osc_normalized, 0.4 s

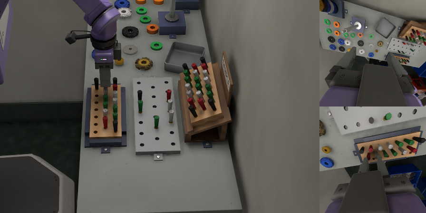R 390 -87 94, 0 0 -100, -5 -100 0, 27. L 603 160 338, 0 0 -100, 0 -100 0, 94. Base. Camera 376 -1230 1082, 11 71 -69, 99 -12 3

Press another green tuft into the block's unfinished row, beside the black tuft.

[0.398, -0.264, -0.087, 0.000, 0.000, 0.000, 0.42, 0.000, 0.000, 0.000, 0.000, 0.000, 0.000, -1.00, 0.000, 0.000, 0.000]
